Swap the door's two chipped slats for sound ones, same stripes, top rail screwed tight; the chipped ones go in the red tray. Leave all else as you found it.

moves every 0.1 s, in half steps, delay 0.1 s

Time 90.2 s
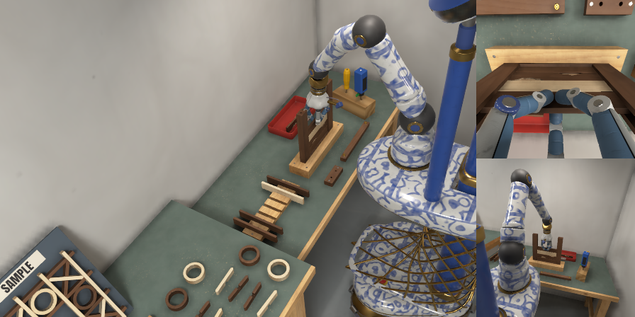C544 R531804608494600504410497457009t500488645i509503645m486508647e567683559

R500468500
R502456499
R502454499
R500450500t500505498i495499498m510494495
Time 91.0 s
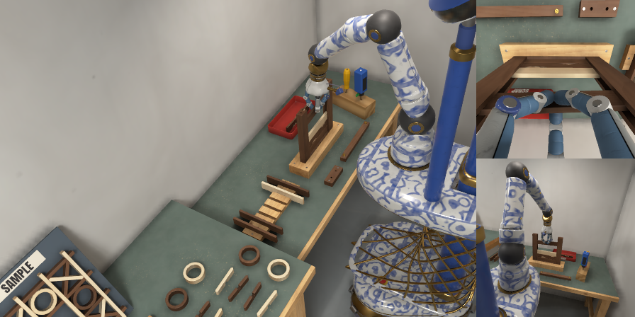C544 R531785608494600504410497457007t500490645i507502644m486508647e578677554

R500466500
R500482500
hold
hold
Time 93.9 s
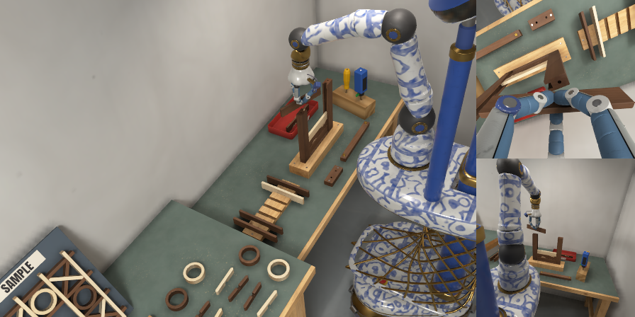C544 R512760582497600499400497508006t500490645i508501643m487509647e584675546

R452494435494538500500m511491494e475504482
R452494435494538500500
R452498435494538500500
R454504439494538500500
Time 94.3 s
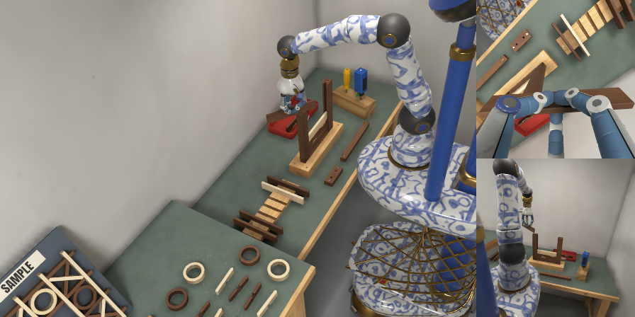C544 R503759570497600496405498531006t500490645i508501643m487508647e578676543

R456518440494538500500
R460536443494536500500i493501497
R465560451494534500500
R471582460496532500500
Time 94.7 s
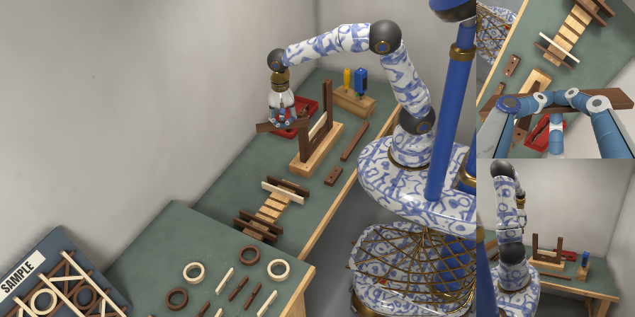C544 R495766559496600493417500555006t500490645i507501643m487508647e571679540

R477596464496530500500
R478602468496528501500
R479602470496528501500
R479604470496528501500
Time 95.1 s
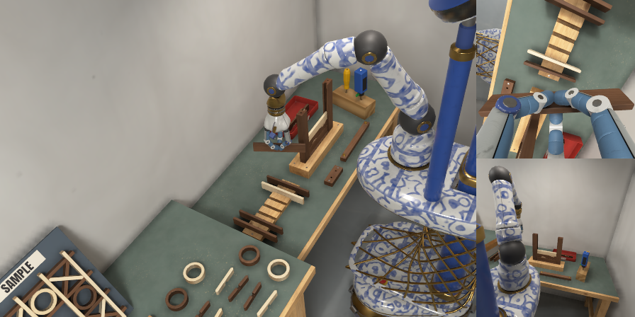C544 R489790550495600491432503574006t500490645i507501643m487508647e560684537

R481602469496528501500e445540481
R481604469494528500500e444546479
R480604471496528501500
R481604473496526501500
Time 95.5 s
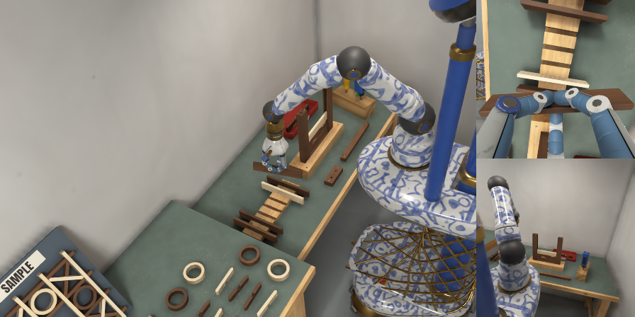C544 R485812544493599490449506586006t500490645i507501643m487508647e548694533

R485596478496520501500
R490590487498512501500
R496570495498506501500
R499548498
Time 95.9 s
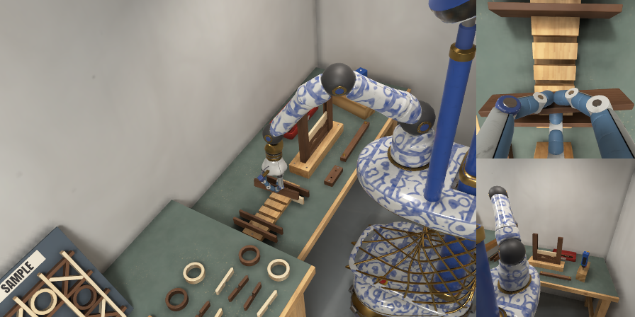C544 R483828541493599489456507590006t500490645i507501643m487508647e538704532

R500524500
R500506500501500502500t500503498i495502498m510492494
Rt500502499i496503499m508493495
hold
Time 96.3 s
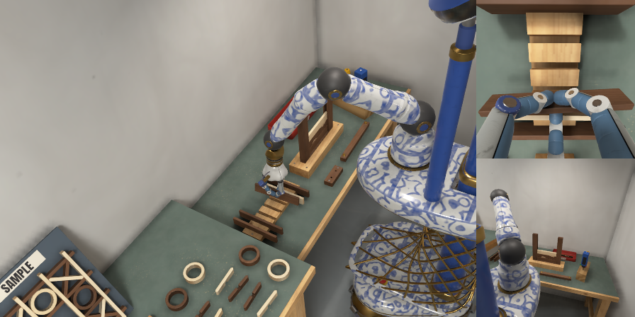C544 R483831541492599489456507590007t500489645i507502643m486508647e537706533

hold
hold
R501508497502502499500
R500516494504506499500
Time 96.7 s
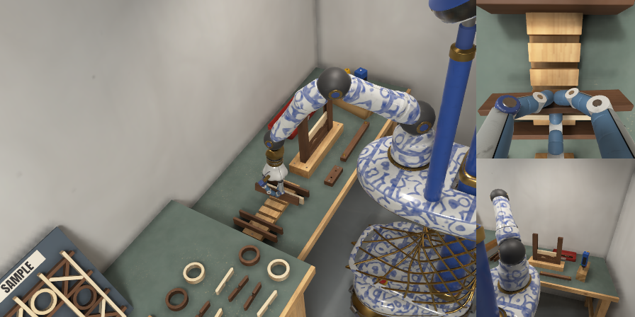C544 R483832541492599490457506590007t500489645i507502643m486508647e537706532

R499518492506506498500
R498516494506506498500
R499514498
R500512500
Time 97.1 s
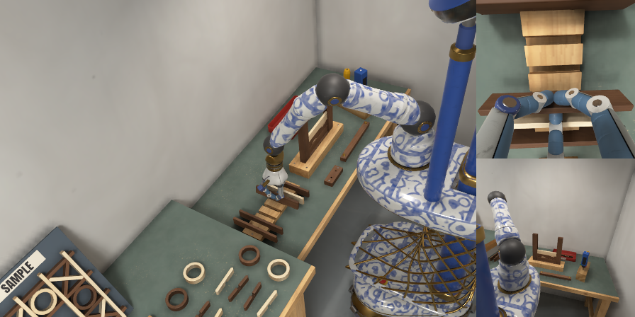C544 R482835540494600493461504592007t500489645i507502643m486508647e535710529

R503506503
R505504507
R504502505504500499500
R501502502509500494500
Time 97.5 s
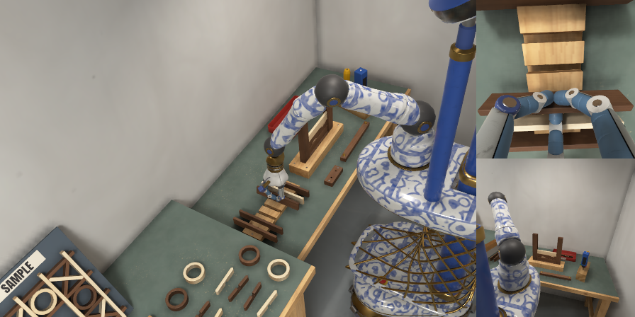C544 R483836541494600494461503592007t500489645i508502643m486508647e535710529

R499506496515500490500
R495510493521500487500
R494510491521500487500
R495508493517500489500
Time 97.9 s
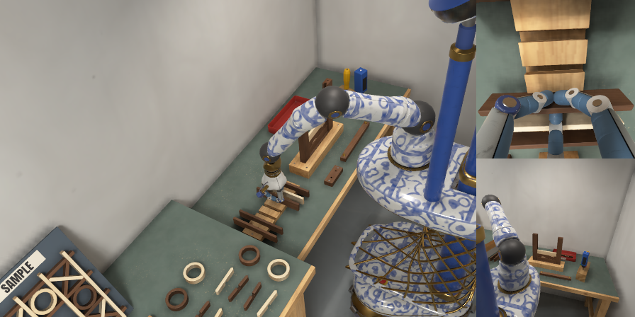C544 R483838540502600506460495592007t500489645i507502643m486508647e534716518

R497506497510500494500
hold
hold
hold
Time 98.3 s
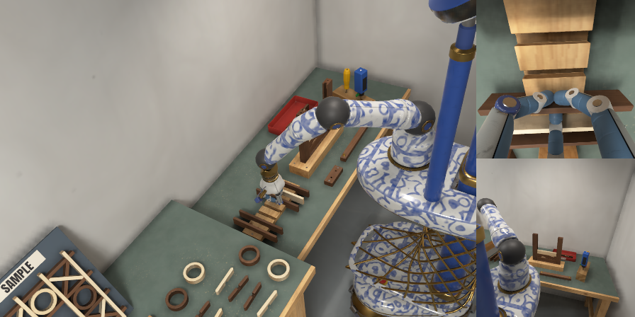C544 R482839540505599510460492591007t500489645i507502643m486508647e533719515

Rt500501500i498501500m505497498
Rt500499500i499500500m501500500
Ri501501500m499500500
Rt500498500i502501500m499500500
Rt500498500i503502500m498501499
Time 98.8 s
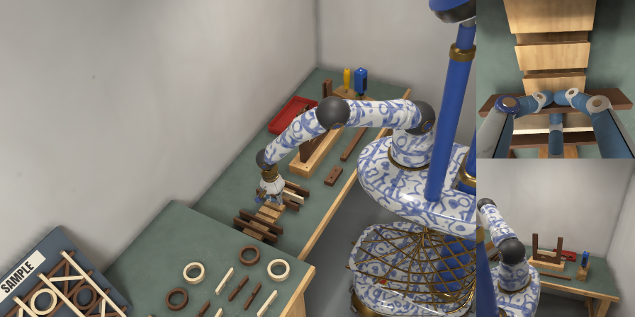C544 R482839540505599510460492591010t500488645i508502644m484509648e534719515

Rt500497500i503502500m498501499
Rt500496500i503502500m497502499
Rt500496500i504503501m498501500
Rt500496501i505504502m499500500
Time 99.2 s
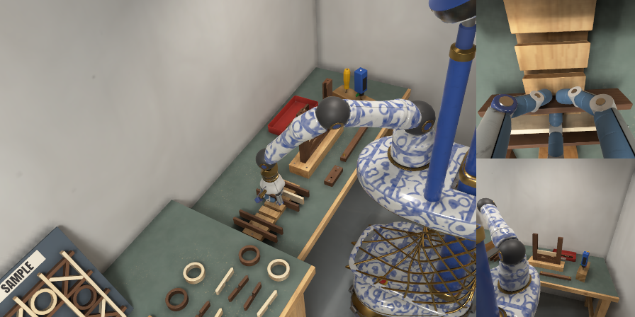C544 R482839540505599510460492591016t500485645i511504644m482510647e534719515

Ri504504502
R500488500t500498501
R500470500t500498501
R500444500t500496501i504503501m498501500
